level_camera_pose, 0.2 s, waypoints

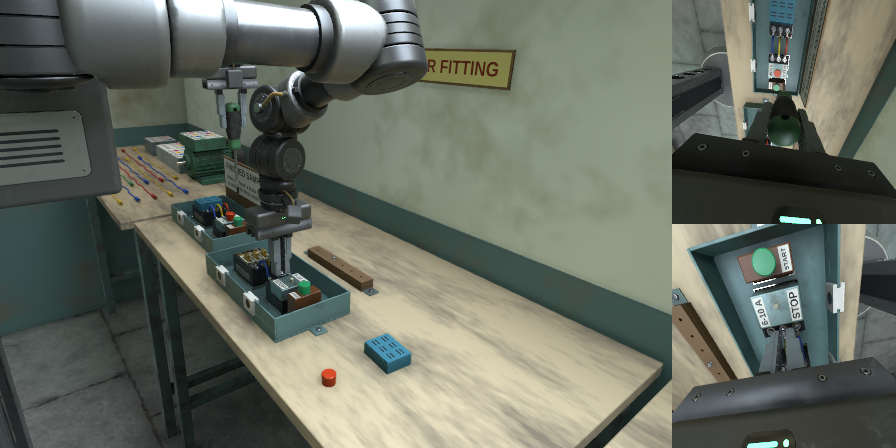R -96 384 753, 0 100 -1, -80 0 -60, 8. L -230 161 1030, 1 100 1, 87 -1 49, 34. Camera 1272, 1 36 93, 100 -2 0
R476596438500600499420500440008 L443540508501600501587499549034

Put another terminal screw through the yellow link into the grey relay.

R476596438500600499420499440000 L443540508501600501587499549000
